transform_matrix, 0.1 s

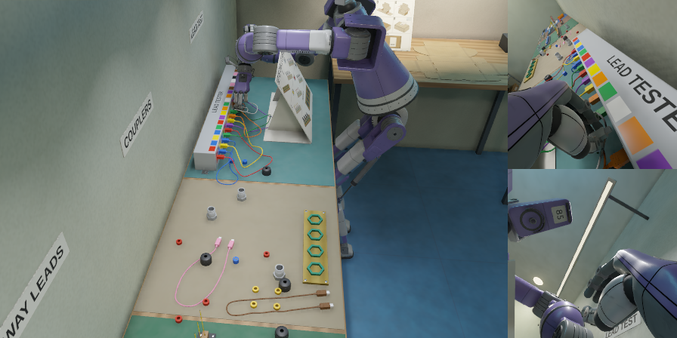R 461 -169 264, -14 99 3, -3 -4 100, 12, tips 16 35 123, 23 62 124, 6 62 124, -10 40 64. L 497 70 57, 1 3 -100, 0 -100 -3, 7, tips 15 -35 125, 24 -57 125, 7 -57 126, -10 -43 56. Base. Camera 266 1704 966, 8 -79 -60, -99 -10 -1
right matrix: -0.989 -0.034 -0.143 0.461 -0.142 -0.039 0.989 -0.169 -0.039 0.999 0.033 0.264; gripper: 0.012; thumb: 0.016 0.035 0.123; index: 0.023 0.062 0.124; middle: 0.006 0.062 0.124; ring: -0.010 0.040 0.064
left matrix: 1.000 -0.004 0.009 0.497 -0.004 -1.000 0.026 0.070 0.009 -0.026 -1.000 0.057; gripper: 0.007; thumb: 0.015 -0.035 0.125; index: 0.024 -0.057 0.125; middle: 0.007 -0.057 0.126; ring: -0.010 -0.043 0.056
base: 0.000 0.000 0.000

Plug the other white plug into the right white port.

right matrix: -0.989 -0.034 -0.144 0.461 -0.142 -0.039 0.989 -0.169 -0.039 0.999 0.034 0.264; gripper: 0.023; thumb: 0.015 0.028 0.124; index: 0.024 0.066 0.125; middle: 0.006 0.066 0.125; ring: -0.010 0.040 0.067
left matrix: 1.000 -0.004 0.010 0.497 -0.004 -1.000 0.025 0.070 0.010 -0.025 -1.000 0.058; gripper: 0.000; thumb: 0.018 -0.057 0.117; index: 0.022 -0.045 0.121; middle: 0.006 -0.047 0.121
